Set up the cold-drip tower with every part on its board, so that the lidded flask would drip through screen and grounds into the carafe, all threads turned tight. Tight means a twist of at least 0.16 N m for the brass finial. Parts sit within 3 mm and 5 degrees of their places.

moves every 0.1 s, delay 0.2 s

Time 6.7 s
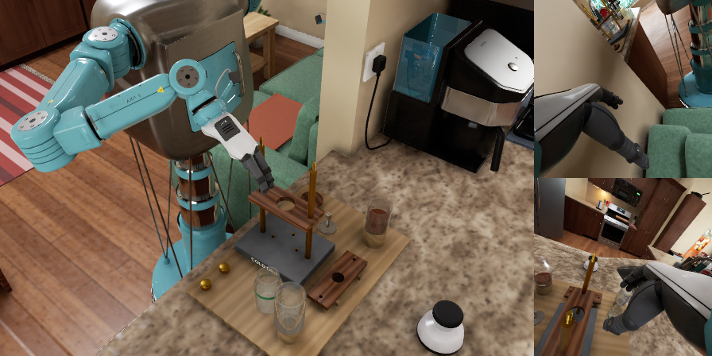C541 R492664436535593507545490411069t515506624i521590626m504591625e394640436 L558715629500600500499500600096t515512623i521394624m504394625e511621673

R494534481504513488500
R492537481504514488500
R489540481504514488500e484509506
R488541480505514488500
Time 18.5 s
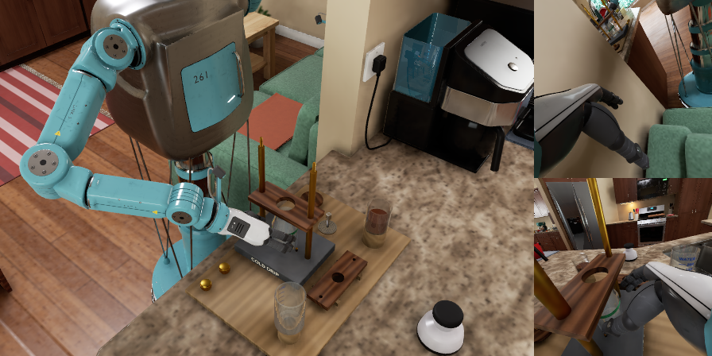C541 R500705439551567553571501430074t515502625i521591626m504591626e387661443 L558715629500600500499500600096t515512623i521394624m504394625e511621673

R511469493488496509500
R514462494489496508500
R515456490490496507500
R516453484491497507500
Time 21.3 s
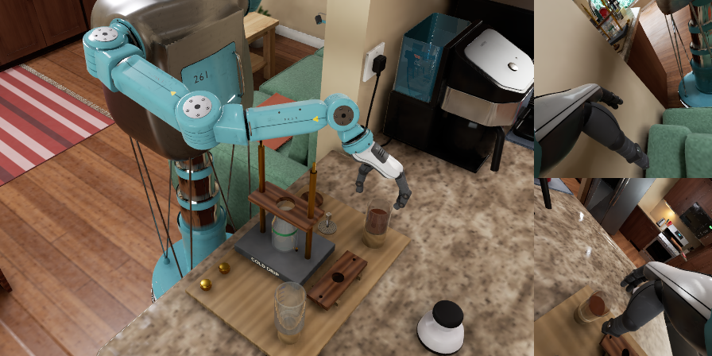C541 R560691454501600500588500452074t515502625i521592626m504591626e466646464 L558715629500600500499500600096t515512623i521394624m504394625e511621672

R503501500500500500500
hold
hold
hold
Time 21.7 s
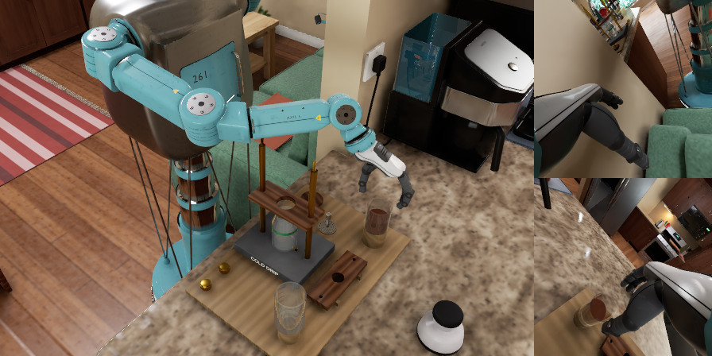C541 R561691454502600499588498452074t515502625i521592626m504591626e466646464 L558715629500600500499500600096t515512623i521394624m504394625e511621672

hold
R502501500
Re500494499
hold
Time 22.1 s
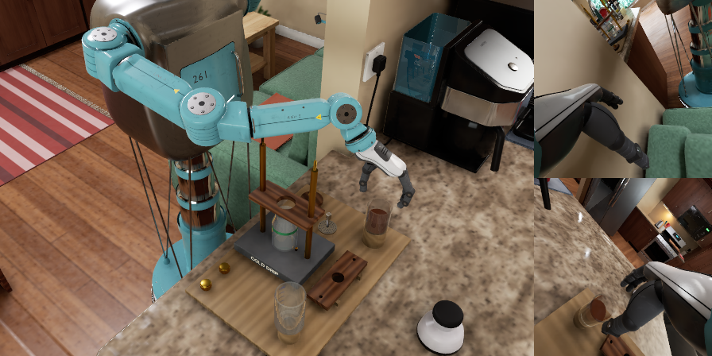C541 R561691454501600499588498452074t515502625i521592626m504591626e466646464 L558715629500600500499500600096t515512623i521394624m504394625e511621673

Re500492498
hold
hold
hold
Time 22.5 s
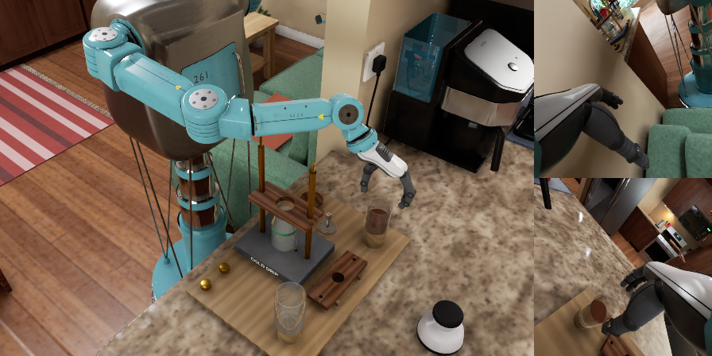C541 R562691454501600499588498452074t515502625i521592626m504591626e466643464 L558715629500600500499500600096t515512623i521394624m504394625e511621673

hold
R500498500 L500499500
R500494500e500500503 L500494500e498497502
R500487501e500498505 L500488500e496493503
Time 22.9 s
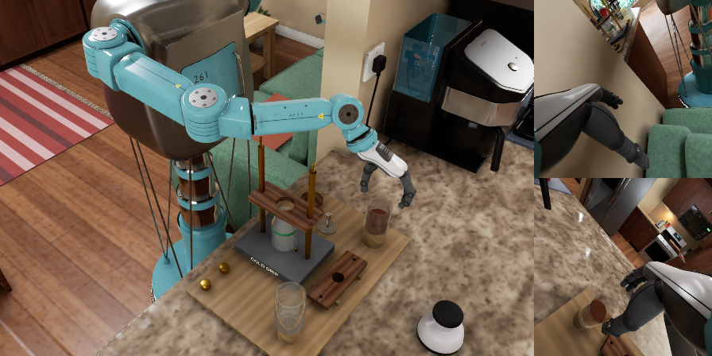C541 R562691454501600499588499452074t515502625i521592626m504591626e466643464 L558715629500600500499500600096t515512623i521394624m504394625e511621673

R499482501e500493507 L499482500e496488503
R500477500e500488508 L499477500e495484504
R500475500e501484508 L500475500e495482503
R500479500e500484507 L501478500e497483503
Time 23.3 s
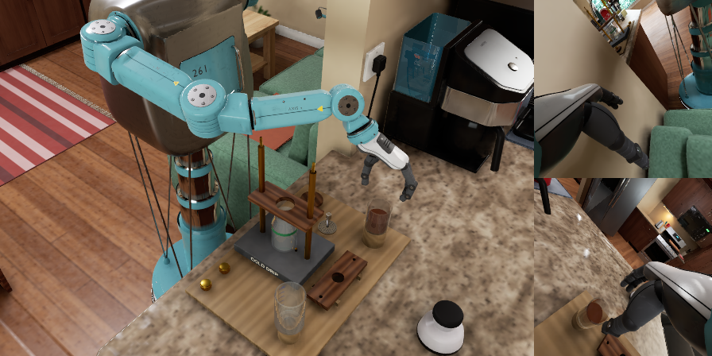C541 R562683454502600500588498452074t515502625i521592626m504591626e467640466 L558707629500600500499500600096t515512623i521394624m504394625e509616674

R500480500e500484506 L500480500e499483502
R500482500e500484506 L500482500e499483502
R500481500e500483506 L500481500e499483502
R500480500e501482506 L500480500e499482502
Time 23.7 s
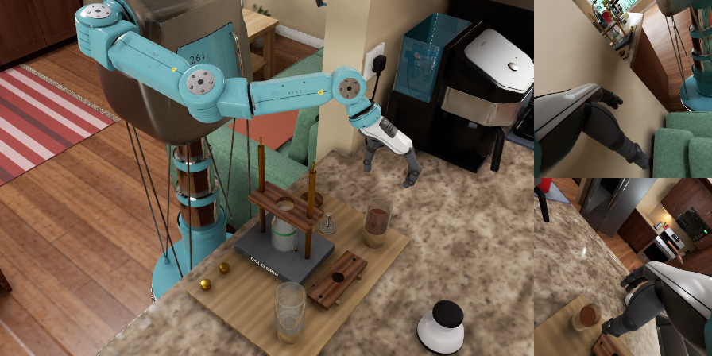C541 R562674454501600500588499452074t515502625i521592626m504591626e467633469 L558698629500600500499500600096t515512623i521394624m504394625e508609675

R500479500e501481506 L500479500e499481501
R500480500e501481505 L500479500e499480501
R500482500e501482505 L500481500e500482501
R500481500e501482505 L500481500e500482501
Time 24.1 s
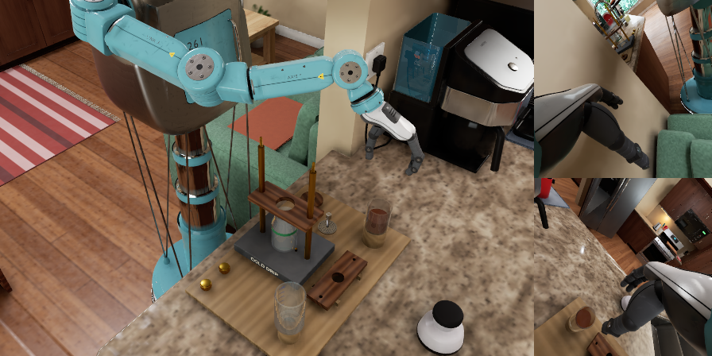C541 R562665454501600499588499452074t515502625i521592626m504591626e467625471 L558689629500600500499500600096t515512623i521394624m504394625e508601675

R501479500e501481506 L500480500e500481501
R500480500e501482505 L500480500e500481501
R500481500e501482505 L500480500e500481501
R500482500e501483506 L500481500e500481501
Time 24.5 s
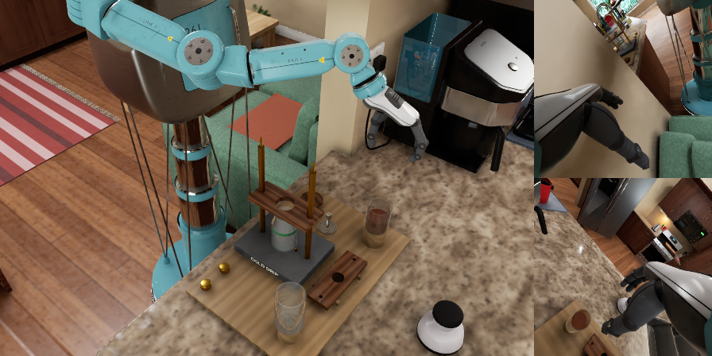C541 R562657454501600500588499452074t515502625i521592626m504591626e468617474 L558681629500600500499500600096t515512623i521394624m504394625e507593676

R501485500e501484507 L500485500e502482500
R500491500e501490506 L500491500e502488500
Re501498503
hold
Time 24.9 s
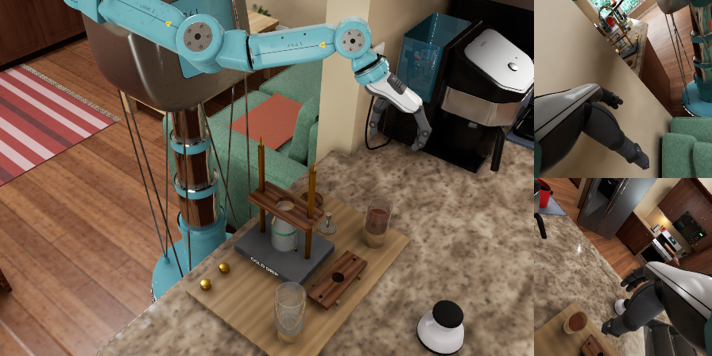C541 R562651454501600500588499452074t515502625i521592626m504591626e468611476 L558674629500600500499500600096t515512623i521394624m504394625e508586676

hold
hold
L500499500
R500500499
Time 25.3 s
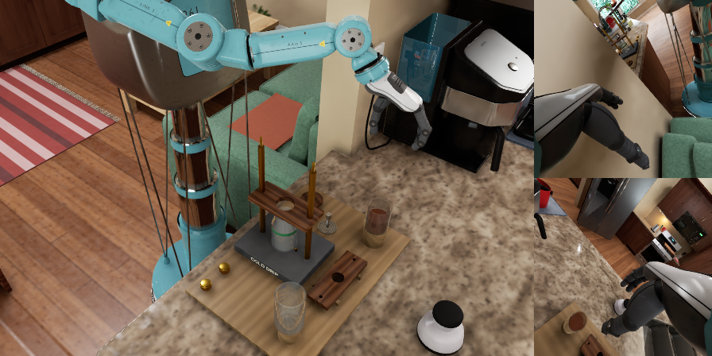C541 R562651454501600499588499452074t515502625i521592626m504591626e468611476 L558674629500600500499500600096t515512623i521394624m504394625e508586676

R498500497 B500500502
R496500495500501500500 B500500505
R493500493500502500500 B500500508
R491500491500503500500 L500500500 B500500511
R489499488500503500500 B500500514
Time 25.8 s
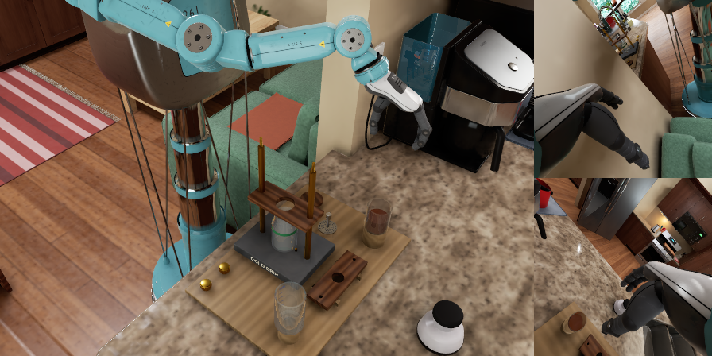C541 R562651454501600499588498452074t515502625i521592626m504591626e468612475 L557674630500600500498500600096t515512623i521394624m504394625e506586677

R488499486500503500500 B500500516
R485500484500504500500 B500500518
R484500483500504500500 B500500519
R483500482500504500500 B500500521
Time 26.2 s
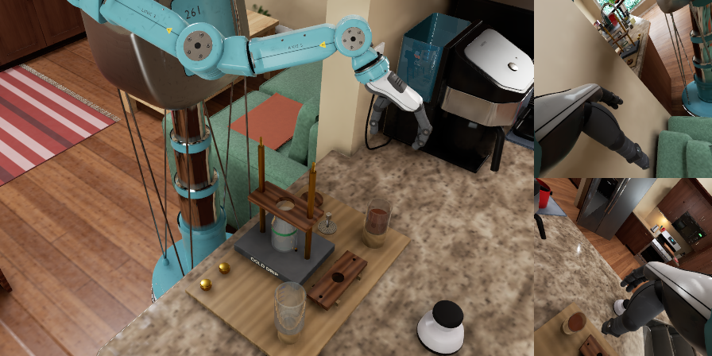C541 R562650454501600499588498452074t515502625i521592626m504591626e468616471 L554674635500600500494500600096t515512623i521394624m504394625e501586680

R483501481500504500500 B500500522
R482500481500505500500 B500500522
R482500481500505501500 B500500522
R482500480500505501500 B500500522
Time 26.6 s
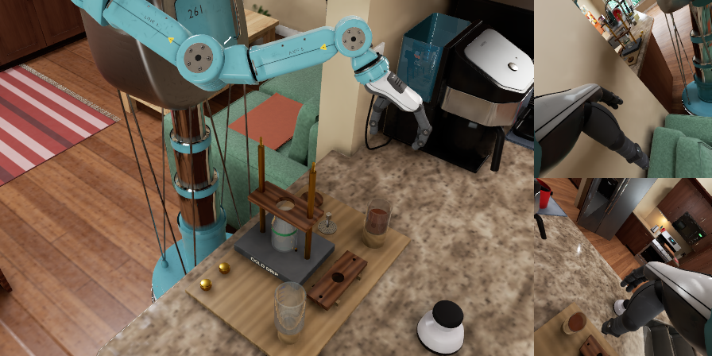C541 R562650454502600499588498452074t515502625i521592626m504591626e468619467 L549674643500600500487500599096t515512623i521394624m504394625e493586684

R483500481500504500500 B500500522
R483500482500504500500 B500500521
R485499483500504500500 B500500519
R486500485500504500500 B500500517
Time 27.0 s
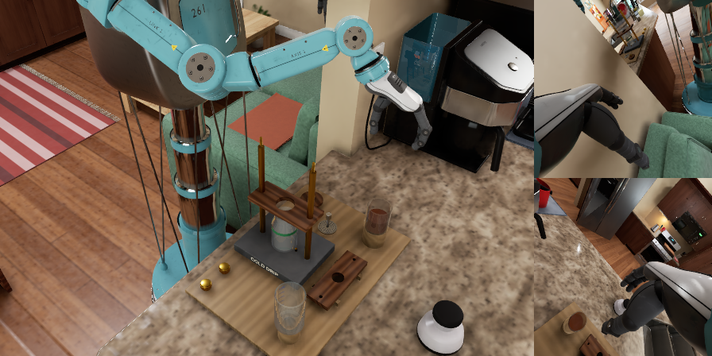C541 R562651454501600499588498452074t515502625i521592626m504591626e469622464 L544674650500600500481500598096t515512623i521394624m504394625e484586687

R488500487500503500500 B500500515
R490500489500502500500 B500500513
R492500491500502500500 B500500511
R494500493500502500500 B500500508
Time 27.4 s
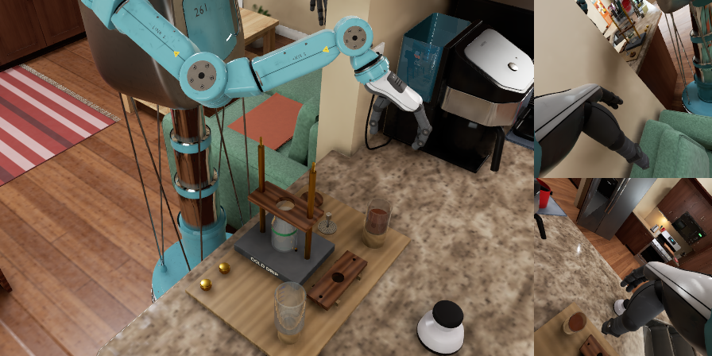C541 R562650454502600499588498452074t515502625i521592626m504591626e470624462 L539674655500600500476500597096t515512623i521394624m504394625e478586689

R496500495 B500500505
hold
hold
hold
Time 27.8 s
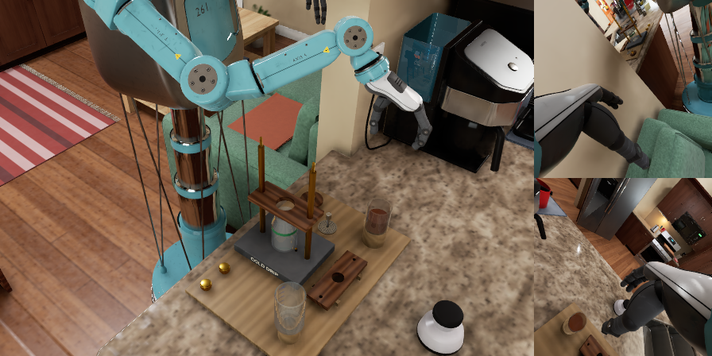C541 R562650454502600499588498452074t515502625i521592626m504591626e470625461 L537674658500600500474500596096t515512623i521394624m504394625e476586690

R500511501500502500500
R500523501500505500500
R500538502500509501500
R500548502500512501500
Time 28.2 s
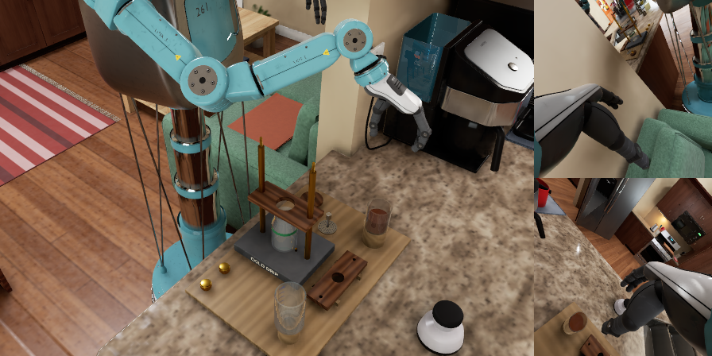C541 R562655454502600499586498449074t515502625i521592626m504591626e470627462 L537674658500600500474500596096t515512623i521394624m504394625e476586690

R500555502501513500500
R500556503501513500500
R500555503500513500500
R500550502500512500500
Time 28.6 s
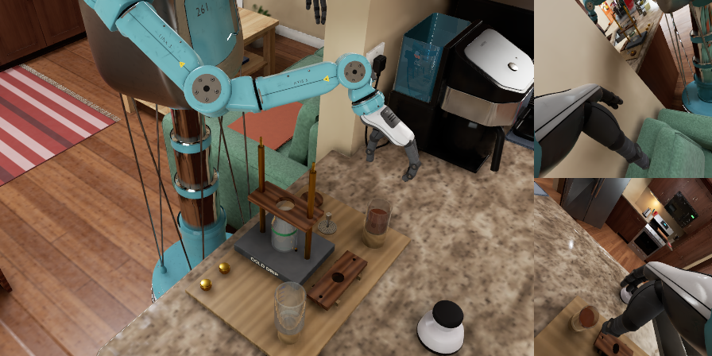C541 R562677455500600500575500434074t515502625i521592626m504591626e470634469 L537674657500600500474500596096t515512623i521394624m504394625e476586690

R499538502500509500500
R500524501500506500500
R500512500
hold
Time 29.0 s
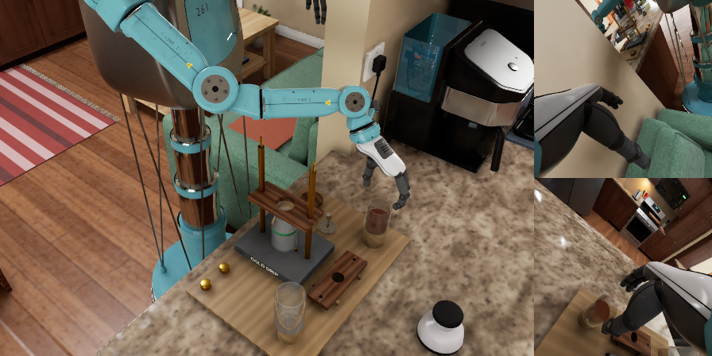C541 R562694456500600500566500425074t515502625i521592626m504591626e472637476 L537674658500600500474500596096t515512623i521394624m504394625e476586690

hold
hold
hold
R500507501
R500514501
